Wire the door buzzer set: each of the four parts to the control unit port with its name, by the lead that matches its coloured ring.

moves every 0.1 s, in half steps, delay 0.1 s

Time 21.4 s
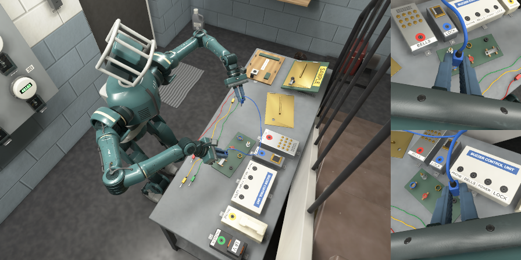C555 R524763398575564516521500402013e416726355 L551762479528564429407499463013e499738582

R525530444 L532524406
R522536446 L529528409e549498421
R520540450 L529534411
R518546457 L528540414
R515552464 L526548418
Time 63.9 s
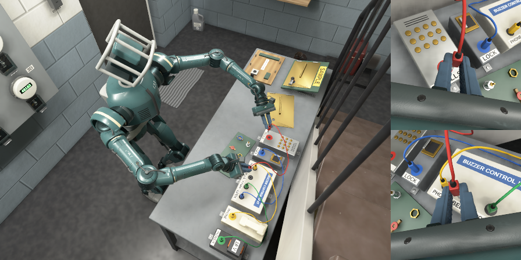C555 R554793395575564516520500402013e441748369 L588794459528564429407500464013e518748548

R506546495 L508544497
R502538499 L502538499
R500522500 L500522500
hold
hold
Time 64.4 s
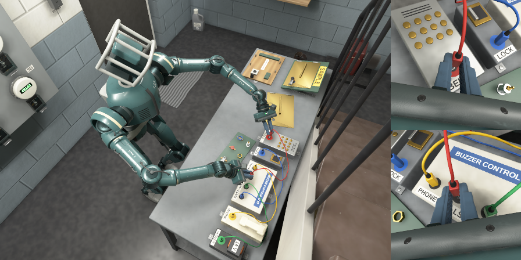C555 R556804394575564515520500402013e443754372 L591805458528564429407500464013e519754544

L501500502
hold
hold
hold
R499516498 L501516502
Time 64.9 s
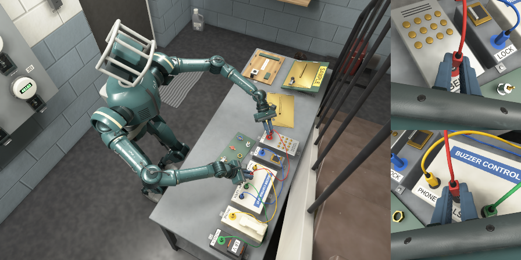C555 R556804394575564516520500402013e443754372 L591805458528564429407500464013e519754544

R499530498498500501500 L501530502
R499540498 L500540503503500500500
R499546498498500504500 L500542503504500502500
R499550498498500507500 L500550503507500502500
R499552498 L500548503508500504500
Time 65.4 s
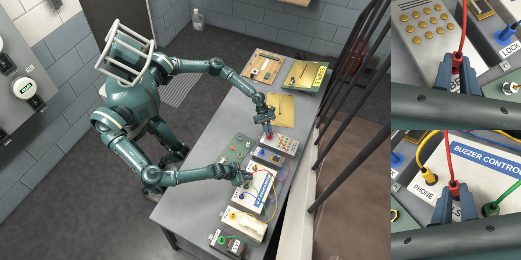C555 R556809394576563516521500402013e443757373 L591810458528564428407501464013e518758542

R498540497499500508500 L500542503
hold
hold
R499530498 L500530503
R499520498500500507500 L500520503507502502500
R499508498501500504500 L500508503504500502500
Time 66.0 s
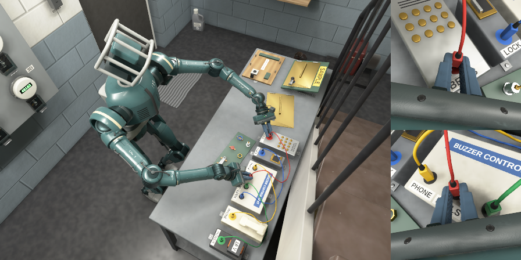C555 R556810394576563516521500402013e443758373 L591810458528564428407500463013e518758542

R499498498 L501498502503500500500
R500496497500502503500 L501496502
hold
hold
R500500500500500500500
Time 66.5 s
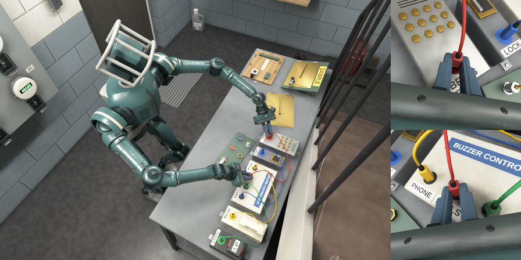C555 R556810394575564516520500402013e443757373 L591810458528564429407500464013e518758543

hold
hold
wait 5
R500500500500500500511 L500496503500500500511
hold
hold
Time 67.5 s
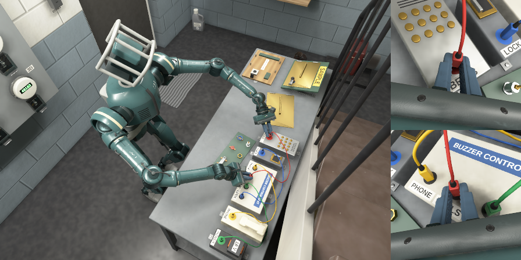C555 R556810394575564516521500402018e443757373 L591810458528564429407500464014e518757542

hold
R500500500500500500526 L500500497500500500526
R493492500 L496494505
R480482497 L492482516
R466468495 L483468530
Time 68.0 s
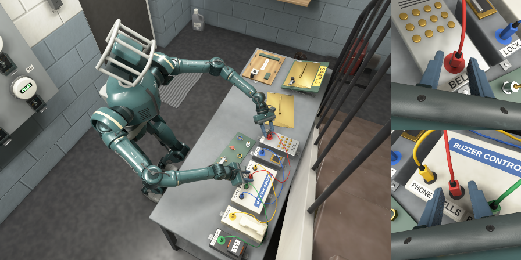C555 R555809394575564516521500402041e442757372 L591809459528564429407500464042e518757543

R452456493 L474458539
R440446507 L462448546
R430436517 L448436551
R429434522 L443436547
R438440524 L445442541
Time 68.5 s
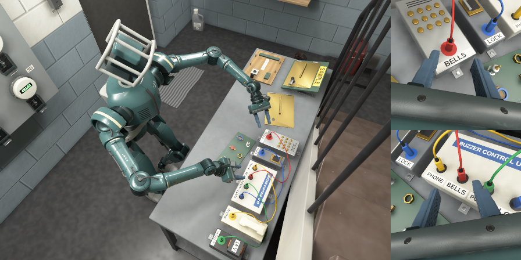C555 R542797395576564516520500402050e431750361 L582797470528564429407500463050e514749560

R450452520 L455454531
R462464516e474474485 L468466524
R476478508e487480492 L481478514
Re496494498 L492490506
hold
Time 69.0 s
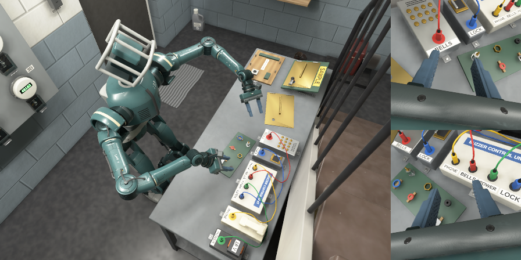C555 R529785399576564516520500402050e422744356 L571785477528564429407500463050e507743573

hold
hold
hold
hold
hold
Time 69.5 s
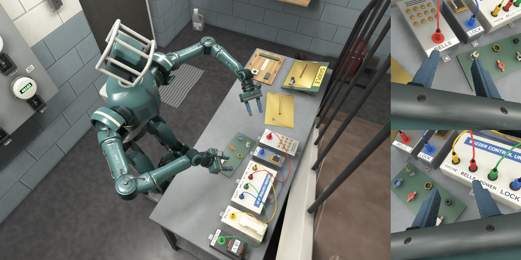C555 R529785399575564516520500402050e422744356 L571785478528564429407500463050e507743573

hold
hold
hold
hold
hold
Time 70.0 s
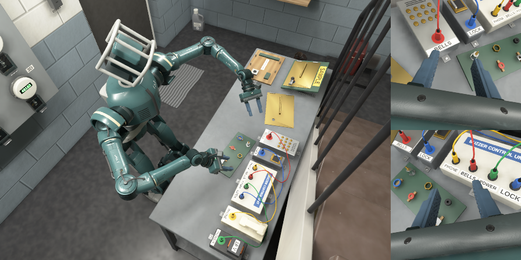C555 R529785399575564516520500402050e422744356 L571785478528564429407500464050e507743573

done
